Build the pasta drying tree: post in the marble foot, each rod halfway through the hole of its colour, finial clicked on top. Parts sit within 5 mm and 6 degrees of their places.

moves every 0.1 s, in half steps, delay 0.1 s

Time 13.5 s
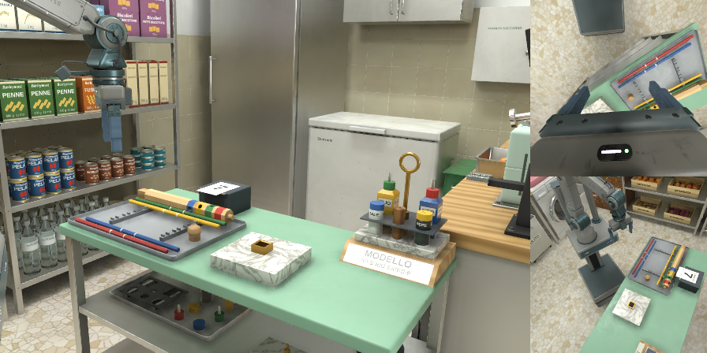C515 R422551504500600500456500590110e367463442

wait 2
R502500508500502500500
R507502520500504500500
R511504534500506500500
R513506546501508503500
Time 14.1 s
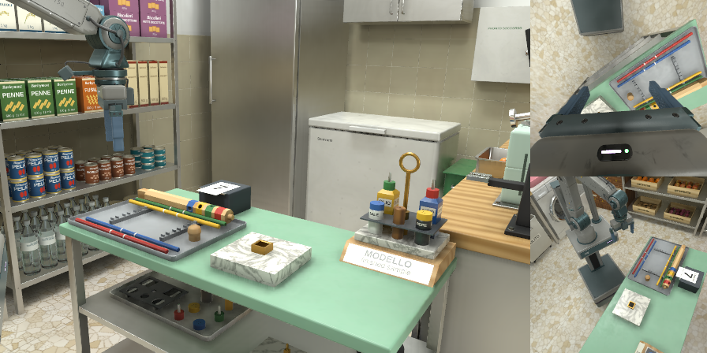C515 R424551508500600500459500591110e370463444

R515508559501512503500
R517514572503514504500
R519518581503516504500
R518522590504518505500e559526558
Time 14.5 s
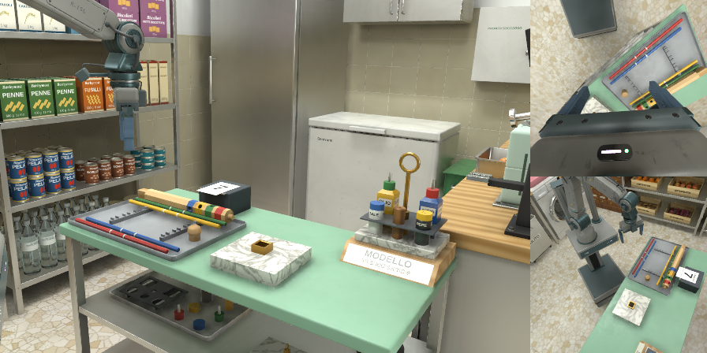C515 R427554523497600501468498595110e379466455

R515528600505522507500e565532559
R515532605506524510500e567540565
R510538609506526510500e567548569
R507544611507528513500e567556569
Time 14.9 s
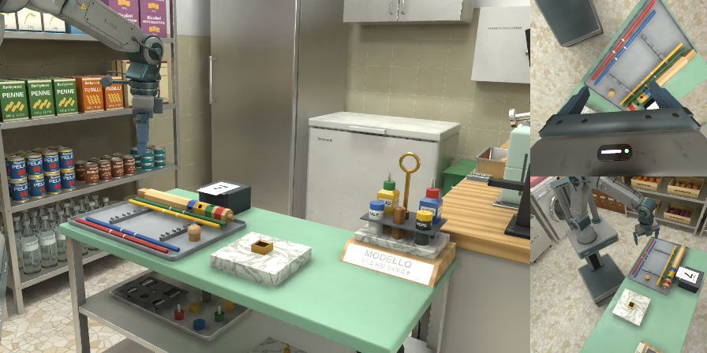C515 R430560542492600504482495598110e390472465

R503548609506530515500e565562568
R502552607506530517500e561568566
R501554601506532517500e557572562
R500554594505534519500e553576557
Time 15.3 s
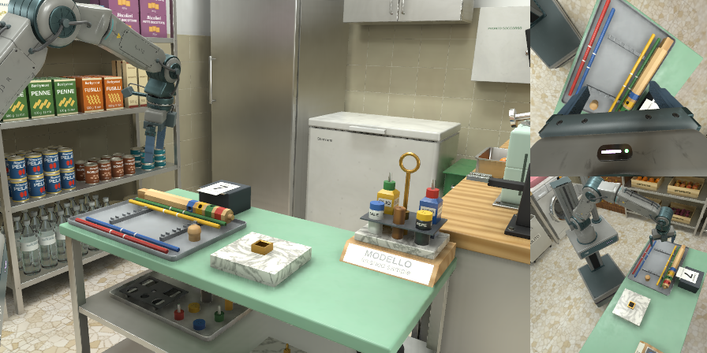C515 R430570565482598510505491599110e404485480

R500554587504534521500e549580552
R502554579504532521500e543580547
R502552570503532520500e538576539
R502548558501530519500e532572534
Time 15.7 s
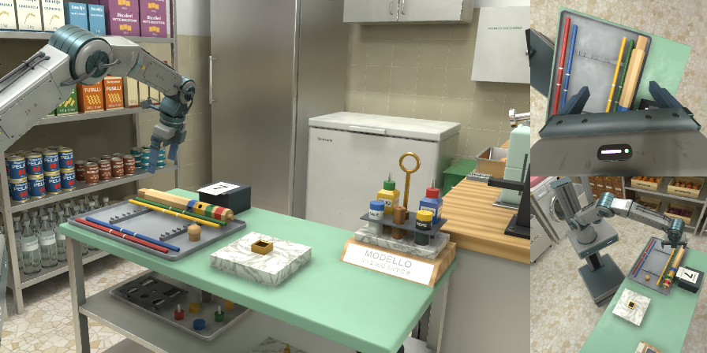C515 R430583584470594518533492594110e416506494

R503544548501528519500e526564528
R503540540500524516500e520558522
R503534531499520513500e516548516
R503528523500516512500e514538512
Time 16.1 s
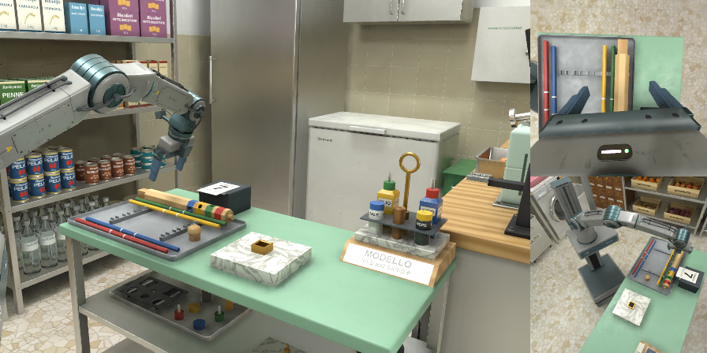C515 R431592593463590524550498586110e420519499

R503518515501512507500e508526507
R502512508500508504500
hold
hold
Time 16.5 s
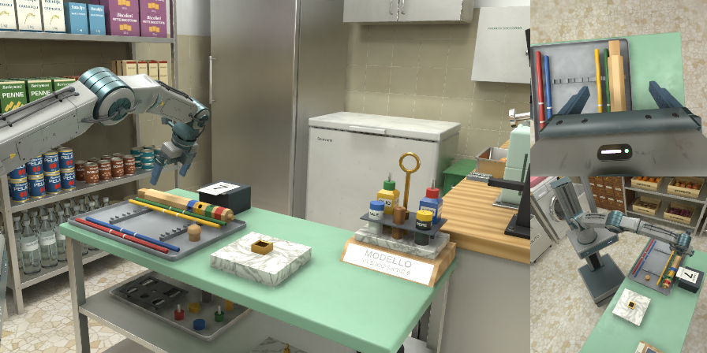C515 R431595595461588526556500583110e421523500

hold
R496518500500500500460
R492538498500502500460
R492550498501502498460
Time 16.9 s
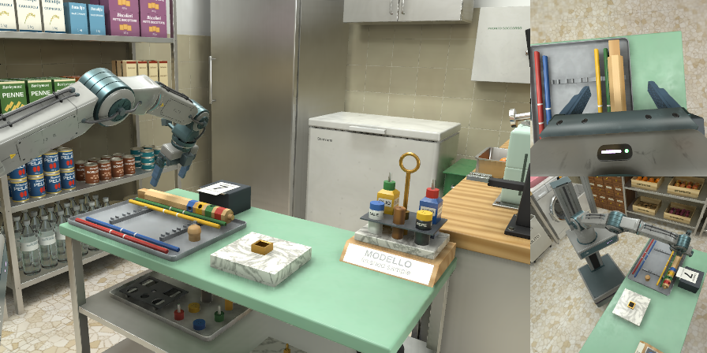C515 R430599595461588526556500583074e422524500

R495546497501502498488
R497540498
R498534499
R498528499
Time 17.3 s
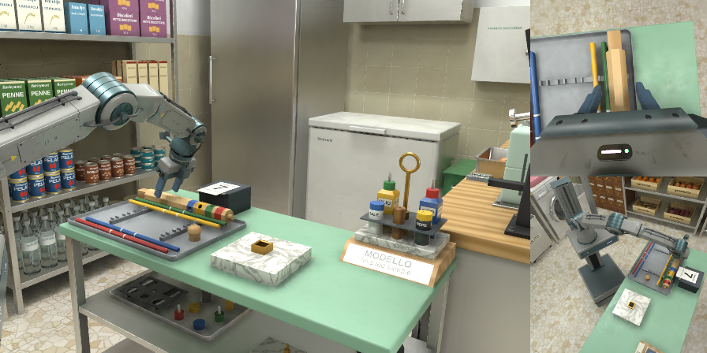C515 R429608595462588527557500582062e423526501

R498526499
R500516500
hold
hold
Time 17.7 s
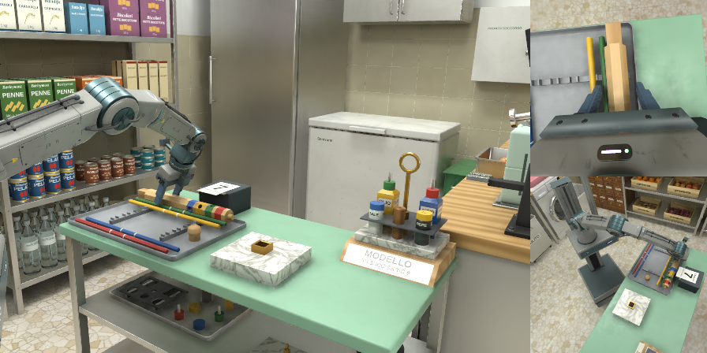C515 R429611595462588527557500582062e423528501

hold
R500500500500500500460
R500500500500500500460
R500498500500500500460
R500498500500500500490
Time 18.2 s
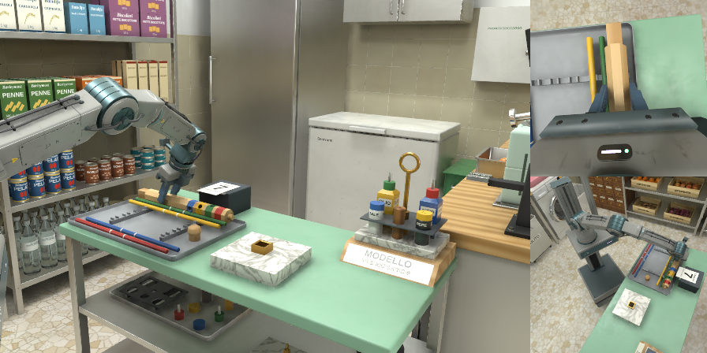C515 R429611595462588527557500582037e423528501

R500498500500500500490
R500498500500500500490
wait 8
R499474497
R498450492
R495432472497500494500
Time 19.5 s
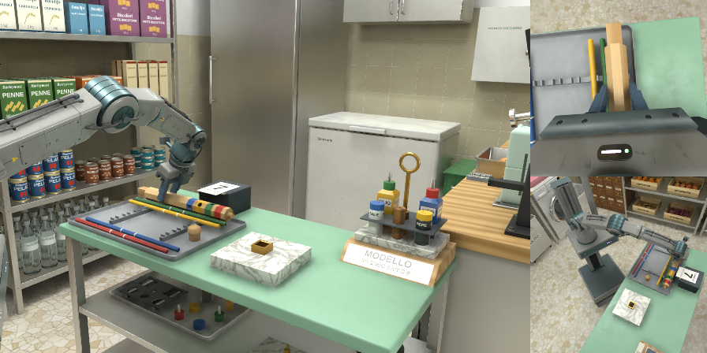C515 R429606594461588527557500582037e423525500

R491428447492498489500
R487434421490498485500
R487448401487500482500e473392437
R506456395484500475500e466404442
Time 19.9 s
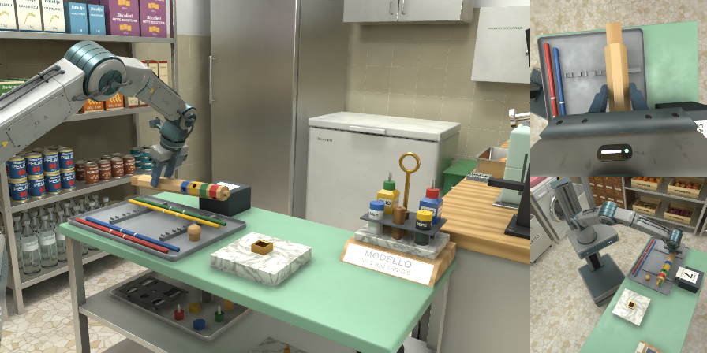C515 R427593579470593522557499582037e418504489

R529456402480498470500e459422454
R561460419476498468500
R582464438477498467500
R599468450477500467500
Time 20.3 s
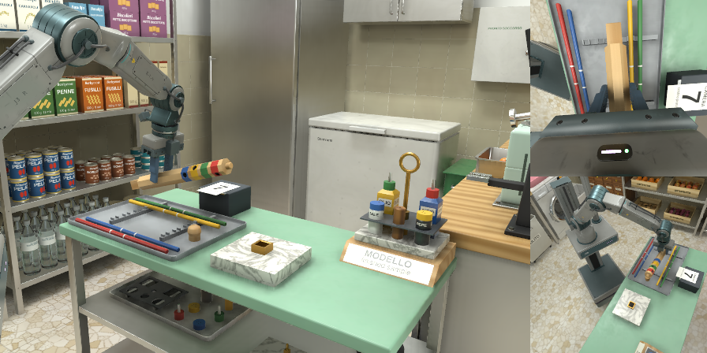C515 R438585562491599508555498583037e411492483

R601468454477500467500
R602468456477500464500
R599470454477498464500
R594472451477500464500
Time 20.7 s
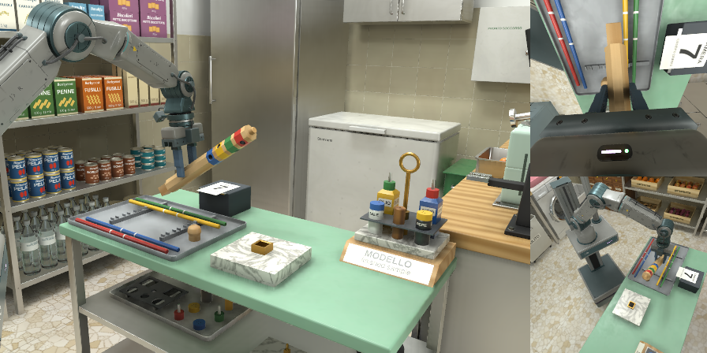C515 R458579553516598492554498584037e408491485

R588474448478500465500
R583478446478500465500
R576480442477498467500
R571484439477498467500
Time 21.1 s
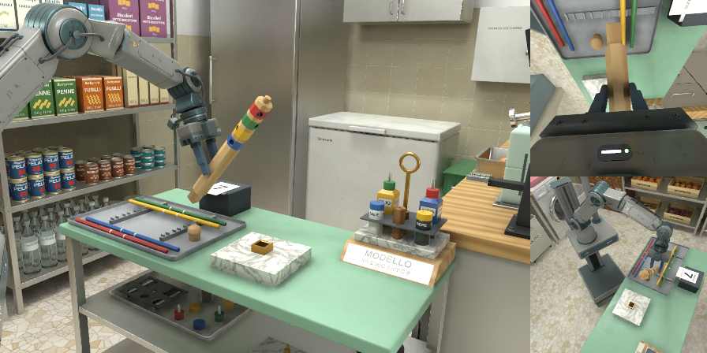C515 R474575543536591479554498584037e407491486

R563486437477500464500e490494501
R556488433477500464500e487494502
R551492430478498465500
R545496427478498465500
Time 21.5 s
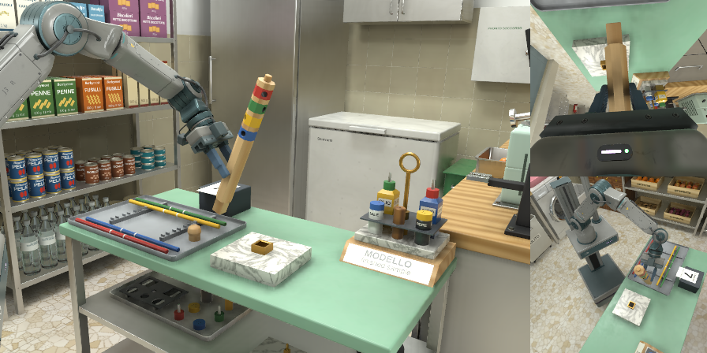C515 R488572527559573465552499585037e404490486

R539498426477500467500
R531498432480500470500
R526498441482500474500
R521498454487500479500
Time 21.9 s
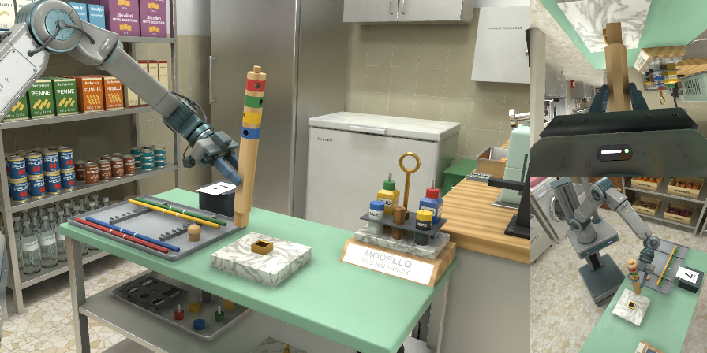C515 R495572513573552456552500586037e401490489

R515500469490498485500
R507498483
R501498494499500497500
hold
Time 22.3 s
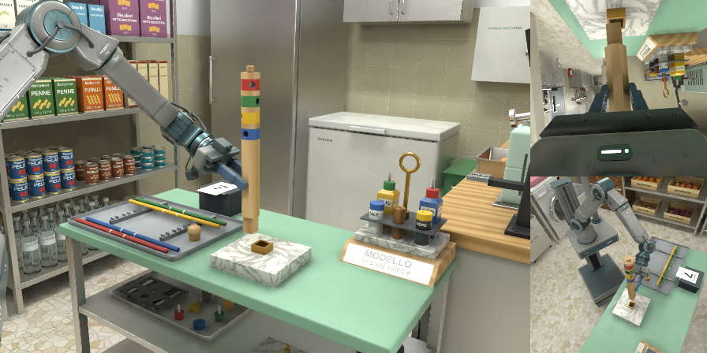C515 R497572508577546455551500586037e400490490

hold
hold
hold
R515508494
R532518488498500499500
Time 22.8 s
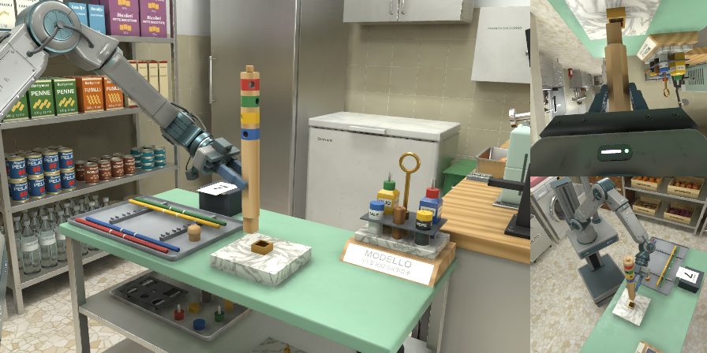C515 R498572508577545455551500586037e401491490

R536522485
R528522491
R515518494
R506520497
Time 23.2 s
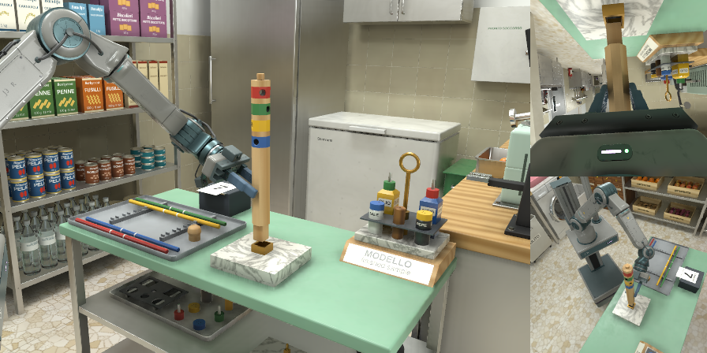C515 R504576506577545454551500586037e404494491

R501518498
R500520500
R501530498
R503534499
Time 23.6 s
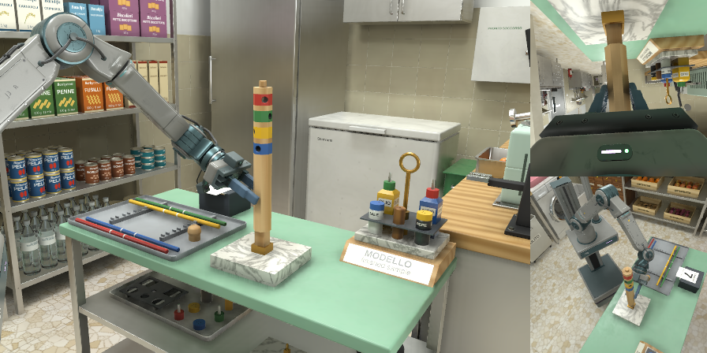C515 R504582506577545454551500586037e406497493

R500530500
R500528500
R500518500
hold
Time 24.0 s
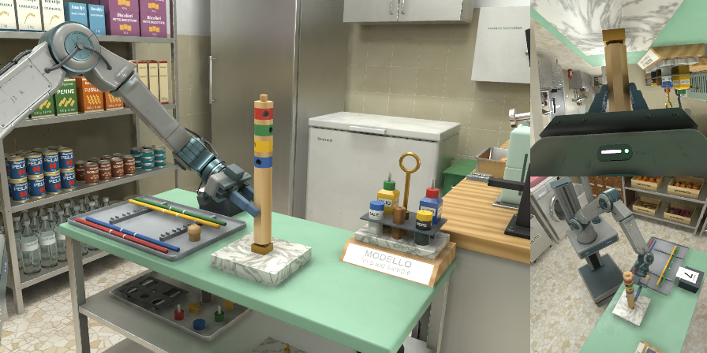C515 R504588506577545454551500586037e407501496

hold
R501500498500500500532
hold
hold
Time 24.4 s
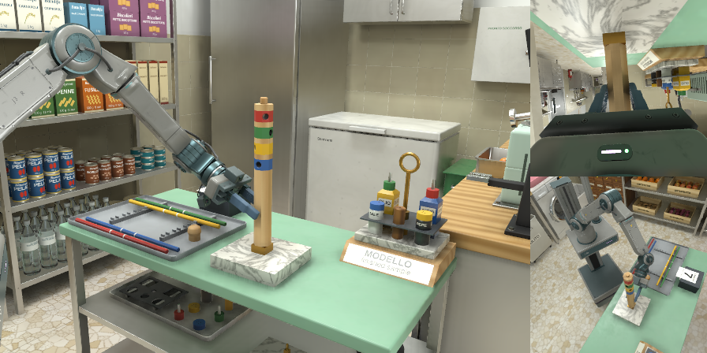C515 R505588506577545454551500586064e408501496

hold
hold
hold
hold
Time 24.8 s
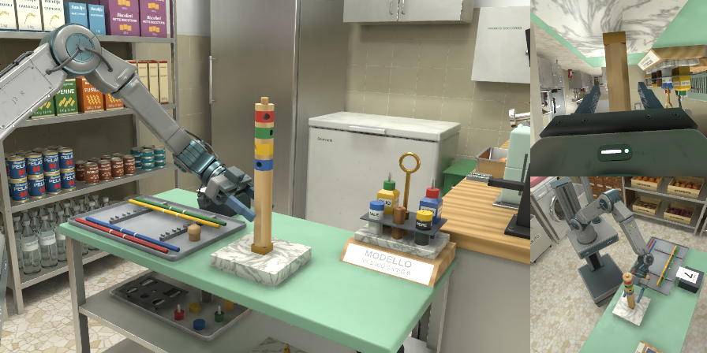C515 R505588506577545454551500586069e407501496

hold
R499502502
hold
hold
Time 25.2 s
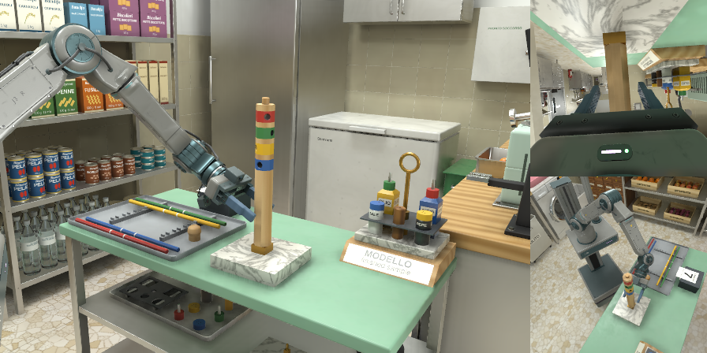C515 R505589506577545454551500586069e407501496

hold
hold
hold
hold
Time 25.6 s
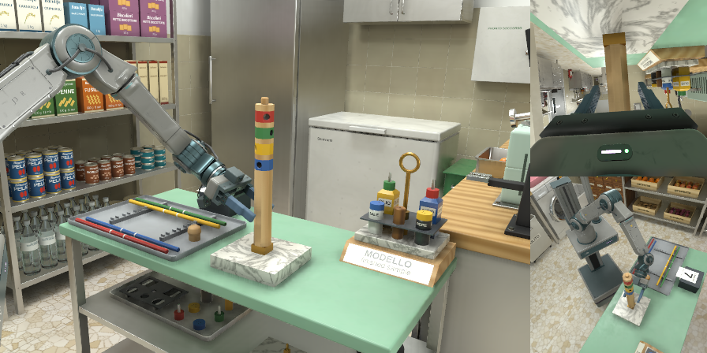C515 R504589506577545454551500586069e407501496

R483494509
R463488521500500500460
R440484533503500506460
R430488534508500514468
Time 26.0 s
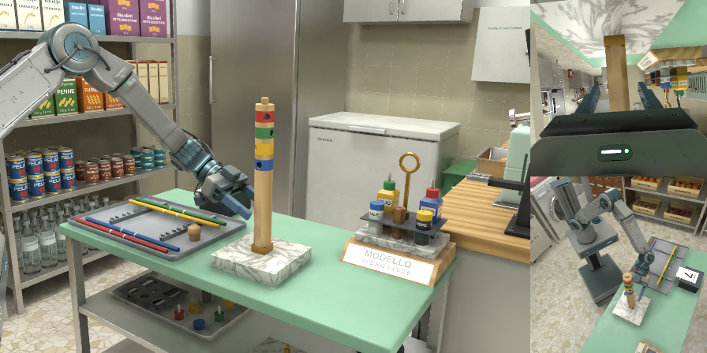C515 R499587509576546454551500586043e404498496

R435496526515500522500
R446506515518502529500
R455510511521502532500
R455510511521500532500e513468452
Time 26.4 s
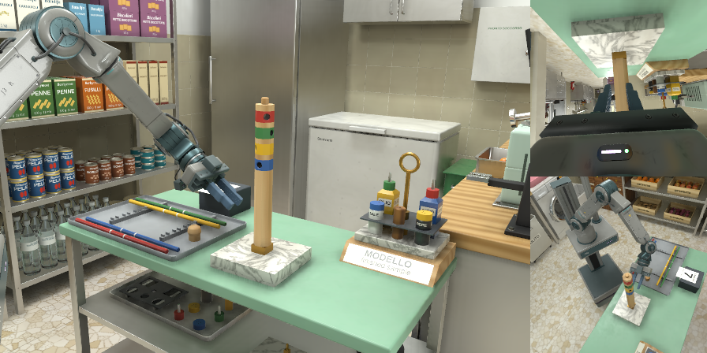C515 R486587514567563460552499586026e401490489

R455508511521500532500
R456508510521502532500
R455510511521502532500
R454510513521500532500
